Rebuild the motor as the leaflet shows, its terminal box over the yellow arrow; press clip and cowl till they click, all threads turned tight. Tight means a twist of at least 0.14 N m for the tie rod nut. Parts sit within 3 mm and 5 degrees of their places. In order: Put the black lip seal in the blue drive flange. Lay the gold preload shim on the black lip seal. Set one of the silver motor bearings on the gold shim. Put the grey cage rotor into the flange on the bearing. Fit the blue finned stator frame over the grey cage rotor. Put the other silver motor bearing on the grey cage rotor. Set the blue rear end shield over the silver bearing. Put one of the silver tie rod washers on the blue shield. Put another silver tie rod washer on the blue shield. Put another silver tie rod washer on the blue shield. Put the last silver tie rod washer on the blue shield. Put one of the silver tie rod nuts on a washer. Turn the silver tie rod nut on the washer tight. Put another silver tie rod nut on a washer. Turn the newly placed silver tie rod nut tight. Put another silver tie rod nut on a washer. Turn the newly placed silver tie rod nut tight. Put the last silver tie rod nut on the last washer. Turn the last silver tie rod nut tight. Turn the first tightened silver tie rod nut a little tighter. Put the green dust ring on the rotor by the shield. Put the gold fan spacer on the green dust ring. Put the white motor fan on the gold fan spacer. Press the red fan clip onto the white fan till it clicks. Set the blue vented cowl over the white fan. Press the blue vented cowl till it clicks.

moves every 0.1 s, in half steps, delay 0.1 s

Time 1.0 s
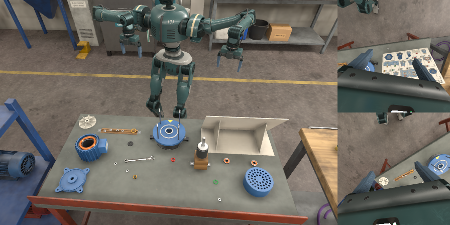C544 R440673558500600500590500456110e386628611 L584677524501600499590499456110e618630590

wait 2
L496502499499500502500
L492506498501498504500e504514495
L486512498500496506500e505524491
L478514496500496508500e506534487
L471516493501496511500e504538480
L463516491501496511500e502542473
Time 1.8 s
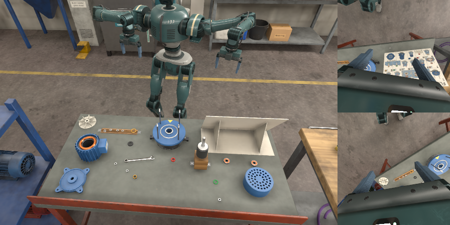C544 R440673558500600500590500456110e386628611 L581679523496600499591503458110e619635588

L453514488501496511500e499542468
L446512486499498510500e496546463
L437508486499500510500e490546455
L431500486499500510500e484536449
L425494484498502508500e478530446
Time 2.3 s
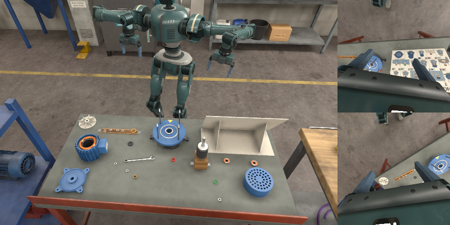C544 R440673558500600500590500456110e386628611 L567683519485599499591513461110e618647578

L423486486494502505500
L422480488493502502500e467516440
Re499498502 L424472488492504500500e461502441
L428466491490504497500e459490446
L425456493487504494500e454478443
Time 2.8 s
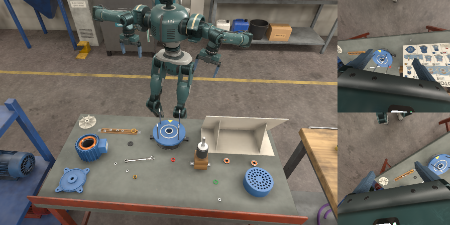C544 R440673558500600500590500456110e386628611 L547679515482598495590515458110e611652563

L435456495485502494500e457470454
L446460499485500494500e461464463
L458460500486500492500e467464471
L465462500486500492500e469466476
L469468499487498494500e474472482
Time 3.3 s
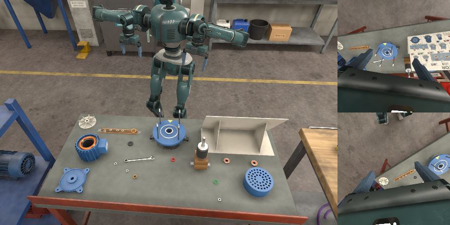C544 R440673558500600500590500456110e386628611 L531669514488598484590504456110e600644550

L477474501489498495500e479474487
L485480502491500495500e485476494
L491486502494500498500
hold
L498498499
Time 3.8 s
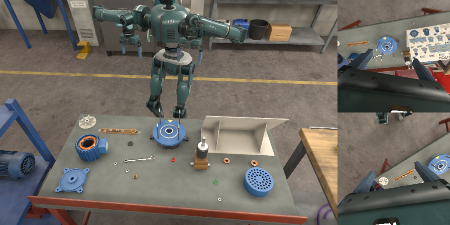C544 R440673558500600500590500456110e386628611 L524661514494596473590494457110e594638547

hold
hold
hold
R500502500 L500504500
R500512500e500514500 L500512500e500512500
R500528500e500530500 L500526500e498526499
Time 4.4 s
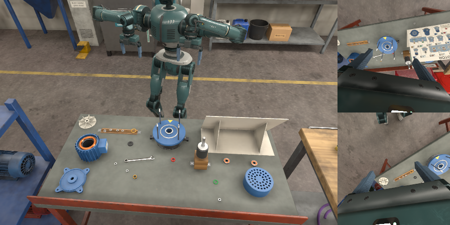C544 R440673558500600500590500456110e386628611 L524661514493596473590494457110e594638547

R500540500e500540500 L501540498e500538500
R500548500e498544499 L501550498e502544501
R500548500e498544499 L500548500e502542501
R500542500e500540500 L499540502e500538500
R500538500e500540500 L499538502e498538499
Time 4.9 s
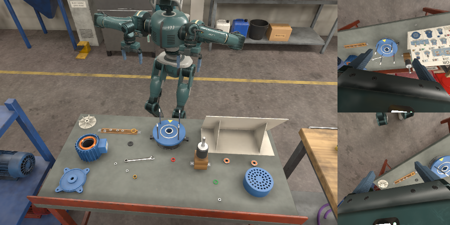C544 R440685558500600500590500456110e385639611 L524673514493596473590494457110e595648547

R500536500e500538500 L500538500e498540499
R500540500e500538500 L500540500e498538499
R500538500e500538500 L500538500e498536499
R500538500e500538500 L500536500e500538500
R500536500e500538500 L500536500e498538499
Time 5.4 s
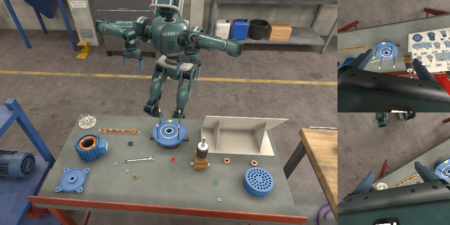C544 R440696558500600500590500456110e385649611 L524684514493596473590494457110e595659547

R500534500e502536501 L500534500e498536499
R500522500e502530501 L500522500e496530499
R500508500 L500508500
hold
hold
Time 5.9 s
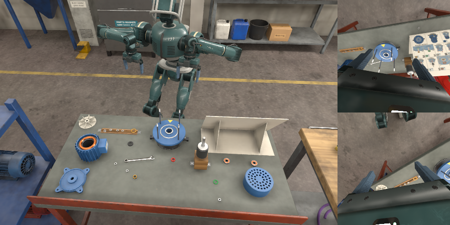C544 R440702558500600500590500456110e386658611 L524690514493596473590494457110e594667547

hold
hold
B501500500
B505503503
B512508508
B521513513
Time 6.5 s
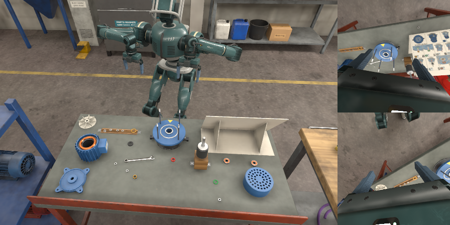C544 R440702557500600500590500457110e386657609 L525690513494596473590494458110e594667547

B529518518
B536523522
B541527526
B547531530
B551533532
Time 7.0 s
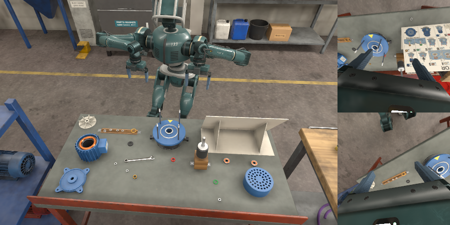C544 R451702530500600500593500464110e391657581 L539690493496596473594494465110e604667534

B554535534
B555537535
B555537536
B554536535
L499500502 B554535534
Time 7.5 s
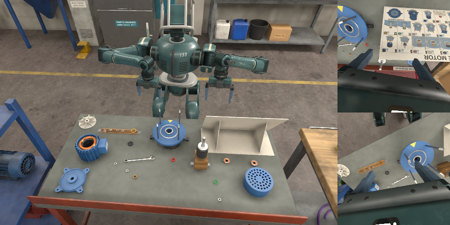C544 R472702488500600500597500477110e406657532 L564690464499596473597494478110e623667513

B552534532
B547531530
B541527526
B536523523
B529519518
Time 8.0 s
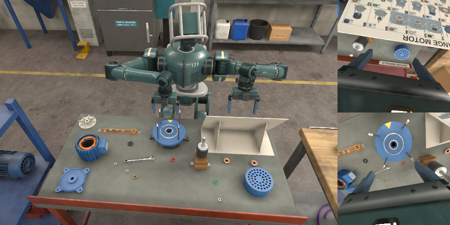C544 R495702455500600500599500489110e425657490 L589690442502596473599494489110e643667497

B522514514
B514509509
hold
hold
hold
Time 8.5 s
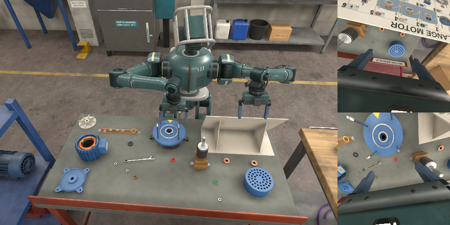C544 R503702445500600500600500492110e434657474 L598690435503596473600495493110e651667491

hold
hold
hold
hold
R471508508500504500460
R437516515500508500460
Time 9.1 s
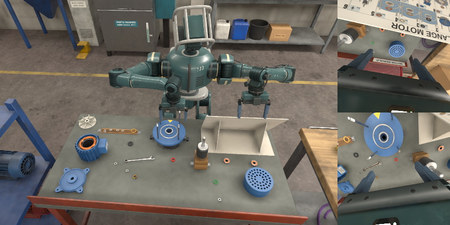C544 R503702445500600500600500492110e433657474 L598690435504596473600494493110e651667491

R413522518500510500460
R402524521500510500460
R398526522500510500463
R397526524502512501500e429524573
R397526524502512501500e435522579
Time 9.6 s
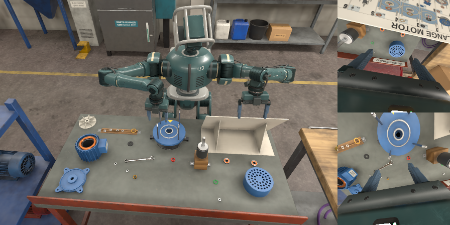C544 R480708450501600499599499483071e414664487 L598690435503596473600494493110e651667491

R400524523499512502500
R398526522499512502500
R400532523500510500500
R410548522502510501500
R422562517501510502500
